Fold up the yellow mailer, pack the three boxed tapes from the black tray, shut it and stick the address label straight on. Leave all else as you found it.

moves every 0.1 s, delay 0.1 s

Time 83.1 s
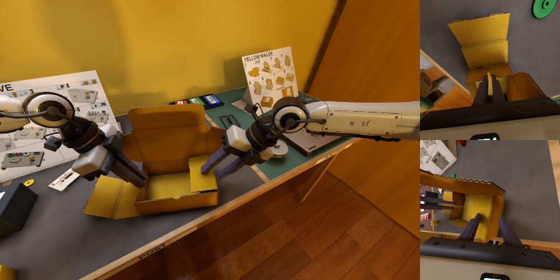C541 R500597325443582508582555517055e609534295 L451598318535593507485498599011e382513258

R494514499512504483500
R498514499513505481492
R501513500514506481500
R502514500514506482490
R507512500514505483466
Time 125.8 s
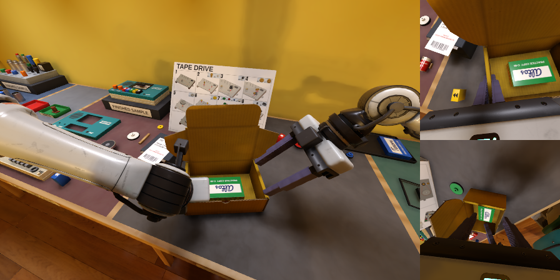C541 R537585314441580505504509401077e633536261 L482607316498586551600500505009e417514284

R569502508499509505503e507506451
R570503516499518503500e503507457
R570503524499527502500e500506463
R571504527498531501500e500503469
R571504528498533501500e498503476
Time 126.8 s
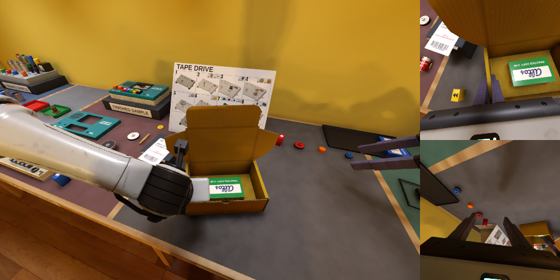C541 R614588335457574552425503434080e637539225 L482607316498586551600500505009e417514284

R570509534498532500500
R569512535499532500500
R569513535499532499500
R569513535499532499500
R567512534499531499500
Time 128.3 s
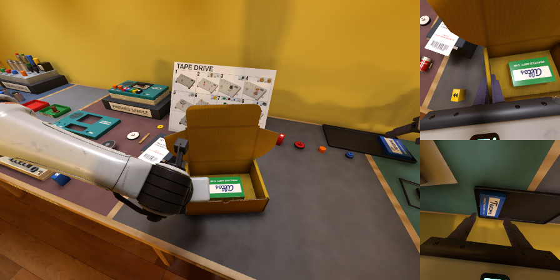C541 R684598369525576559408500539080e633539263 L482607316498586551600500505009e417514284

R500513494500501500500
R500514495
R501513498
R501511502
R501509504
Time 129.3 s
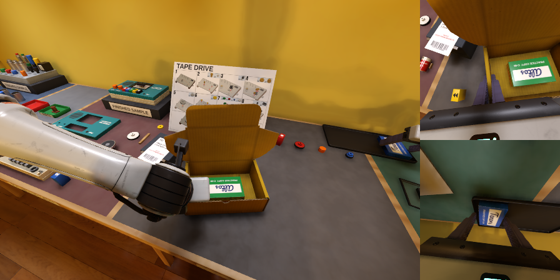C541 R686608369526576559408500540080e632541265 L482607316498586551600500505009e417514284

R500500500500500500497
hold
hold
hold
R500500501499500500497
hold
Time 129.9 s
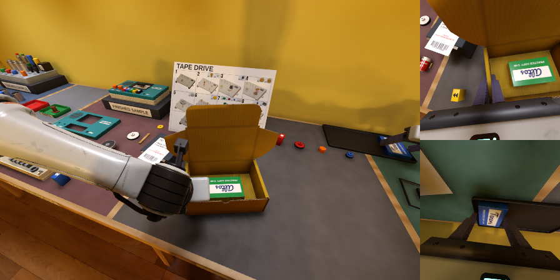C541 R686607369526576559408500540075e632541265 L482607316498586551600500505009e417514284

R500501501500500500497
R500501500
R500500500500500500497
hold
R500500501500500500497
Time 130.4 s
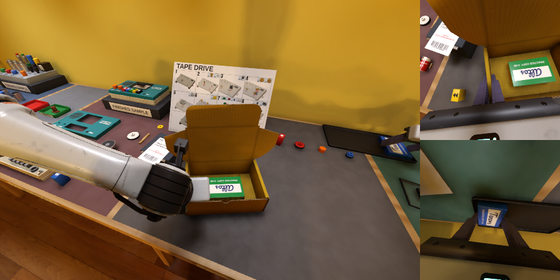C541 R686607369526577559408500540070e631541265 L482607316498586551600500505009e417514284

hold
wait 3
R500496500
R499491499
R497480494
R495473489
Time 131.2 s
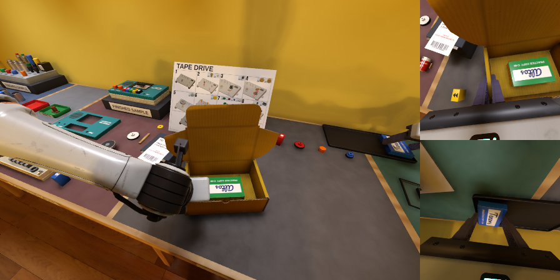C541 R685603368526577559408500540069e633540262 L482607316498586551600500505009e417514284

R497481491
R499494497
hold
hold
R471495490501487500500
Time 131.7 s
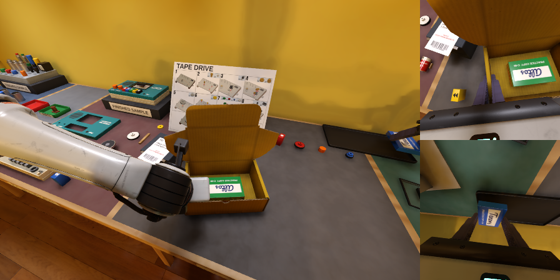C541 R684598365526577559408500540069e634538258 L482607316498586551600500505009e417514284

R444489478501474500500
R436486471501470499500e508499448 Le499503501
R434488472501469500500
R433489471501469501500
R434488470501468500500
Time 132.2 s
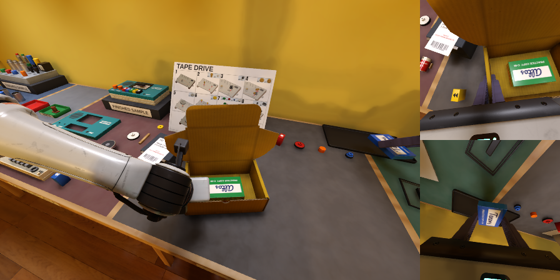C541 R654592352496575566400501493069e638538237 L482607316498586551600500505009e417514284

R434488471501468500500e498506477
R433490471500468500500e498508482
R432493473500468500500e499504491
R431496475501469499500e499503496
R431498476501469499500e500504502
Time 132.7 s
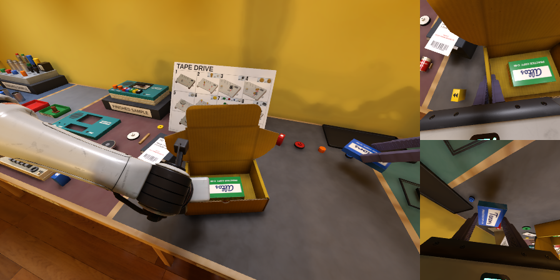C541 R614587335459574553424504435069e637541225 L482607316498586551600500505009e417514284

R431498476501468499500
R432499475500468499500
R432499475500469499500
R433498475501469499500
R434498475501469498500e500499533
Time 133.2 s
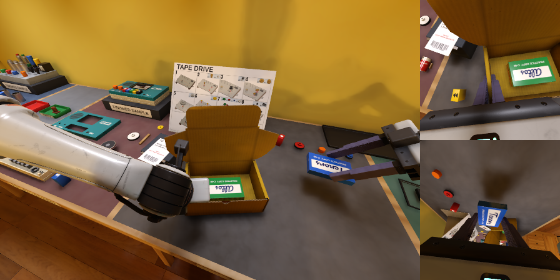C541 R577586321438575523474508404069e638539233 L482608316498586551600500505009e417514284

R434499479500474499500
R434499485500481499500
R434500492500489500500
R433500499
R433500502
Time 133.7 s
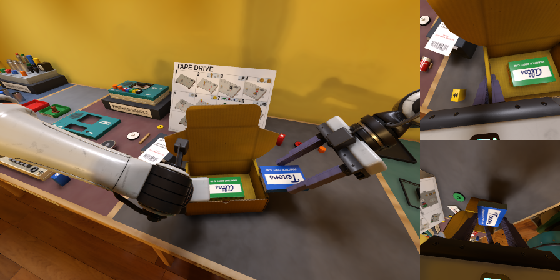C541 R540585314436577503505508400069e635536257 L482607316498586551600500505009e417514284

R434501503
R440508506e475493550
R449515510
R469519512
R488520511
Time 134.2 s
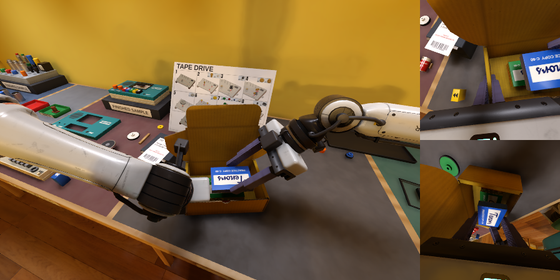C541 R511591317436577503505508400069e622535282 L483607316498586551600500505009e418514284

R498519509
R500517506
R500512503499500500500
R500509501497500500508
hold
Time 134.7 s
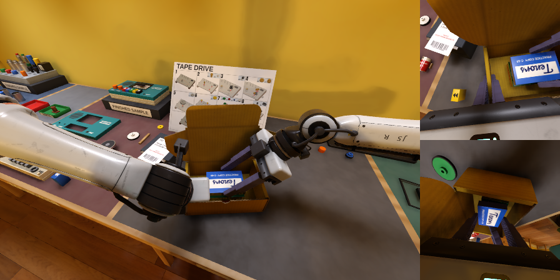C541 R510598319436576502505507400069e621537284 L482607316498586551600500505009e417514284

hold
R500501501
hold
hold
hold
R500490500501500500500
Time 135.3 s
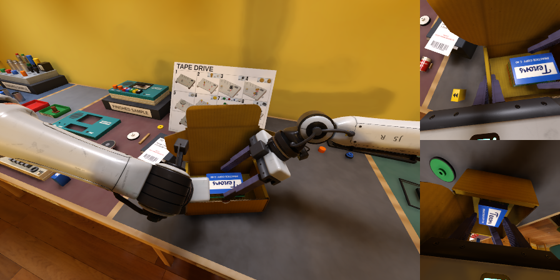C541 R510599319435576501505506400077e620538284 L482607316498586551600500505009e417514284

R503478499503500500492
R515468491
R531466485500501501464
R546475491499501503500
R555486501498501504460
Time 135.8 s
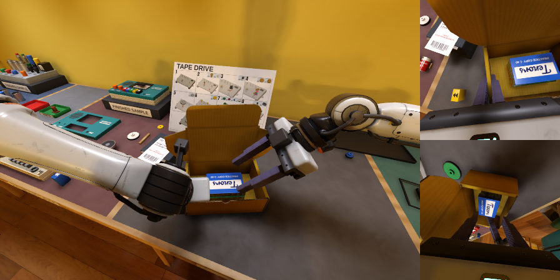C541 R520585315435575505503509400061e627535275 L482607316498586551600500505009e417514284

R558492509497500505466
R557495517497500506469
R550500529496499508500
R541503542496498508510
R525504553497499505500e487498536 Le500503501
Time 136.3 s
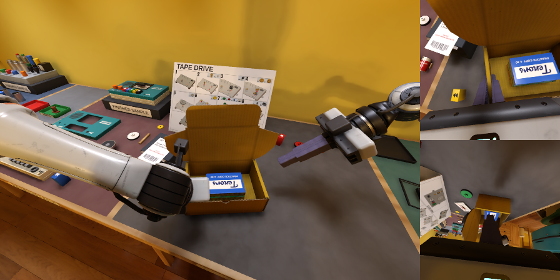C541 R552582328425566500503503400000e634537260 L482607316498586551600500505009e417514284

R508503557499500502540e480497547
R482501550500500500540e476497547
R462501535500500500539e477498538
R470501508e492498512
R484502483501501500500 L502505500499501499505
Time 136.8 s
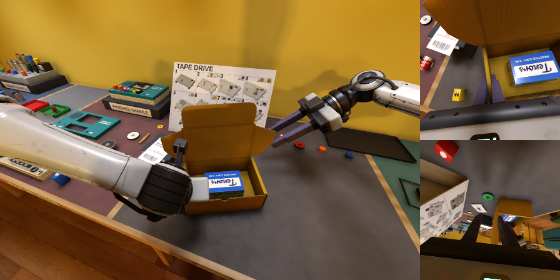C541 R545582348423564498504502400045e624536279 L481607316496586551600500507010e417514284

R488502474
R485502475
R480502481 L504505499
R475501487
R473501495
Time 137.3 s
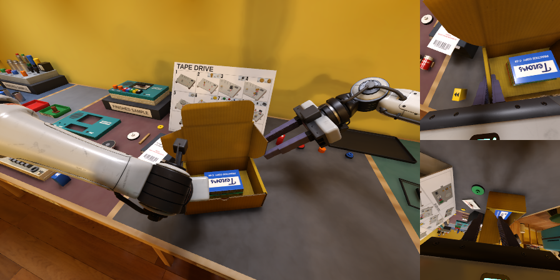C541 R536582335423564499503503400045e628536273 L482607316496586551600500507009e417514284

R473501501499500500460
R477501504499500500460
R483501506500500500460
R492501504
hold
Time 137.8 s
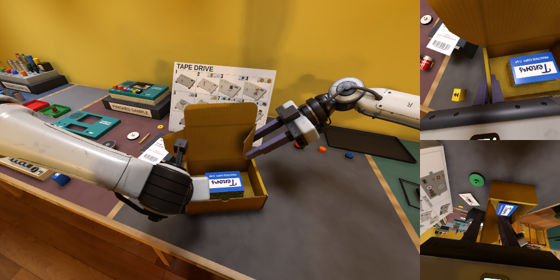C541 R525582336424565498504502400037e624536279 L482607316496586551600500507009e418514284

R500500501500501500473
hold
hold
R499501501
hold
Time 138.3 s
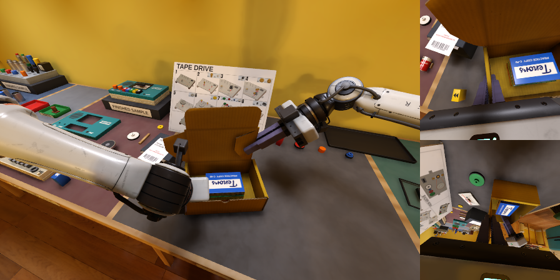C541 R526582336424565497505502400007e624536280 L482607316497586551600500506009e417514284

hold
L501502498499500500511
L501500497499499500525
L502497496
L502491496499498499520
L500473494497496494500
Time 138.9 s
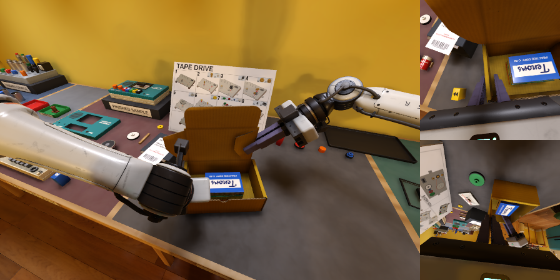C541 R525582336424565498504502400006e624536279 L482606315497586550600500506034e418514283

L499456490493494488496
L498459491490487480500
R500501500500500500500 L496472495488479474493
L492483499485476471500
L490488500482476471491
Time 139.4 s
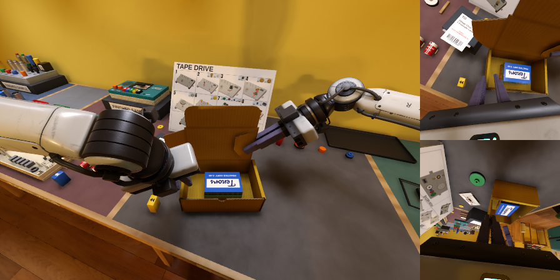C541 R525582337423564499504502400006e624536279 L481588311517591537589470534023e394513270

L489491500480477472500e461523471
L488492501480478473493
L487493503479478474500
L485494505478478474495
L484495510477478476500
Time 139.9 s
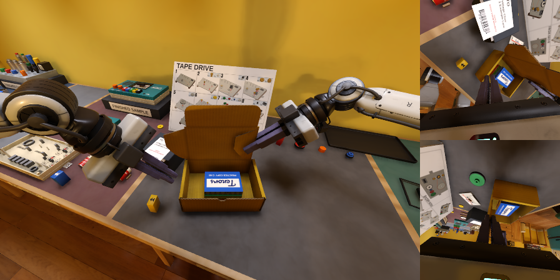C541 R525582337423564499504502400006e624536279 L474582312553583518541456580000e376527255

L482497516475478478500
L479500526473479481500
L478503536474481485511
L485502546483488491500e516506525
L495501551493495496540e525501535
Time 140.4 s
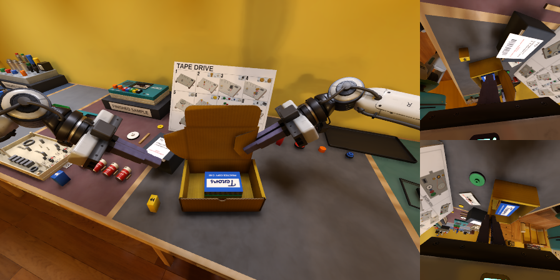C541 R525582337423564499504502400006e624536279 L463582327575565508495494600000e377536257

L517501546498498499540
L535501533500499501535
L528500507
L513499483
L508499474
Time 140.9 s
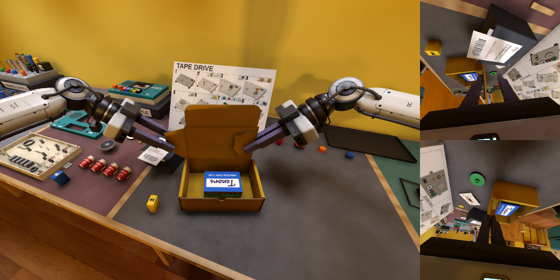C541 R525582336423564499503502400006e624536279 L472582342577564507492499600045e388536270

L513500475
L520501481
L524500488
L527500496
L528500502500501500460
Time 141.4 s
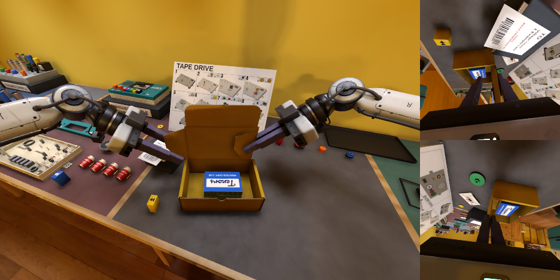C541 R525582336423564499504502400006e624536279 L482582331576564508491498600045e385534267

L523501506500501500460
L515501507500500500460
L507500505
L502500501500500500465
L502500498e500497500
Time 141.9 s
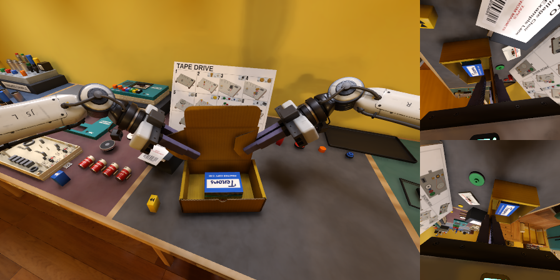C541 R525582336423564497505502400006e624536279 L491582334576564508492497600014e390534272

Le500497500
hold
hold
L500500500500500500500
hold
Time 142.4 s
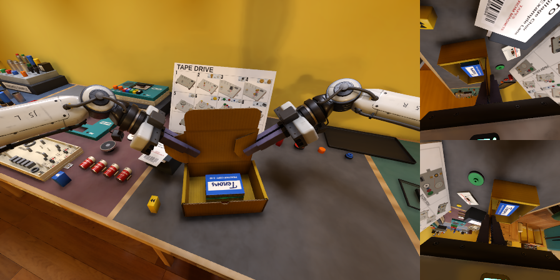C541 R525583336423564496507501400006e624536280 L491583334576565508493497600002e391535272

hold
hold
L500500500500500500500
hold
hold
hold
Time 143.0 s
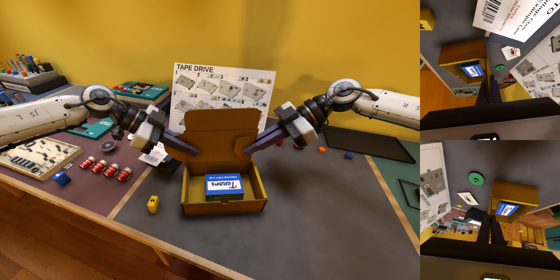C541 R525583336423564496506502400006e624536280 L491583334576564507494497600002e391535272

L500500499500499500540
L501500498499499500540
L499500497499500500540
L485500497500500500532
L468500498
L460501498
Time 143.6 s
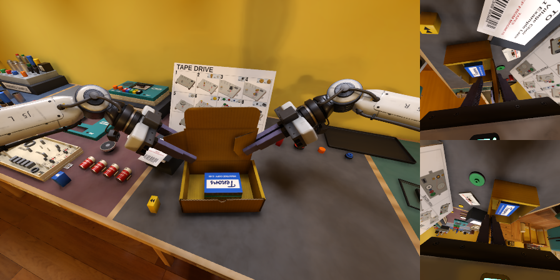C541 R525583337423564498504502400006e624536279 L484583333576564507493497600042e387536269

L460501498
L461500498499500500500
L462500499
L467500506
L474500515
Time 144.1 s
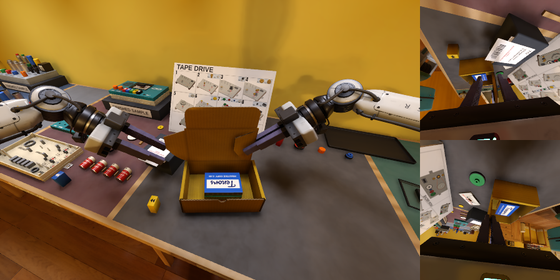C541 R525583337423564498504502400006e624536279 L463583333576564507493498600045e380538260

L487500526e512498515
L500500533e521497523
L518500524
L531501511
L529500504
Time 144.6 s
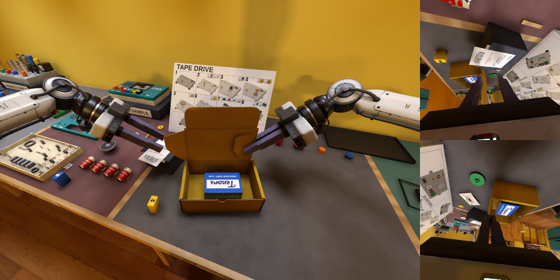C541 R525583336423564498504502400006e624536279 L466583345576564506494498600045e389538270

L520500501
L510500500
hold
hold
L505500486500502500500
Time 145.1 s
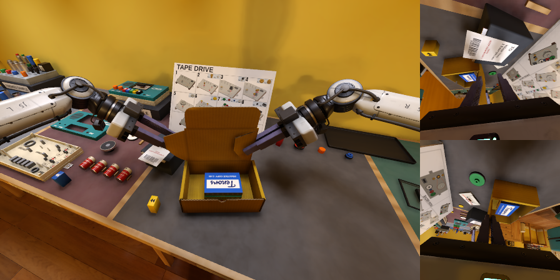C541 R525583337423564498504502400006e624536279 L472583345576564506493498600045e390537272

L511500472500504500500
L519500471
L527500478500502499500
Re501500498 L532499489e507496507
L533499498499501499460
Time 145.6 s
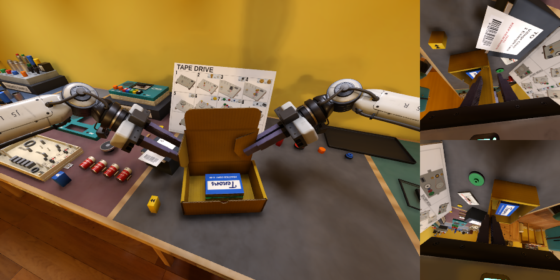C541 R526583336423564497505502400006e624536279 L482583334576564504497497600045e388536270

L528500504499500500460
L518501506500500500460
L509500504
L503500502500499499460
L499500501500499500500
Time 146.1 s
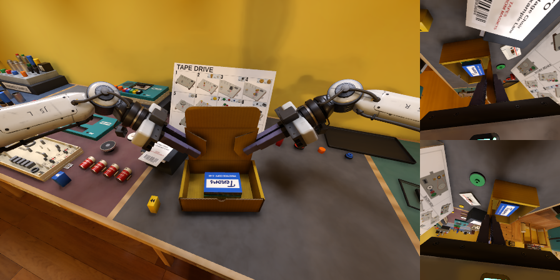C541 R525583336423564499504502400006e624536279 L491583336577564503498498600010e393536274

hold
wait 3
L500500501500498500533
L496499501500498500538
L476495502
L456487504500499502535
